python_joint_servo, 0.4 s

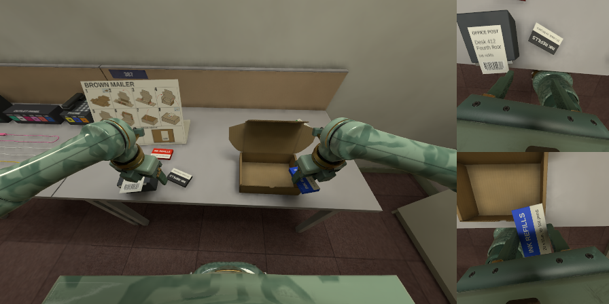R joints 69 61 -74 128 103 -108 91, 392 -249 900, 9 0 -100, 17 -99 1, 55. L joints 51 56 -53 129 106 -123 93, 391 248 901, 9 0 -100, -18 -98 -2, 76. Torso joints 314. Base. Head 0 52. Camera 152 -1 1343, 62 0 -78, 0 -100 0
right.servo_j([1.203, 1.057, -1.299, 2.241, 1.790, -1.878, 1.581])
right.gripper.move(0.055)
left.servo_j([0.894, 0.980, -0.931, 2.248, 1.850, -2.139, 1.627])
left.gripper.move(0.076)
torso.move(0.314)
base.move(0.000, 0.000, 0.000)
head.move(-0.001, 0.901)

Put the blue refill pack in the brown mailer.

right.servo_j([1.206, 1.056, -1.301, 2.247, 1.791, -1.883, 1.590])
left.servo_j([0.889, 0.986, -0.927, 2.253, 1.848, -2.134, 1.624])
base.move(0.026, -0.021, -0.048)
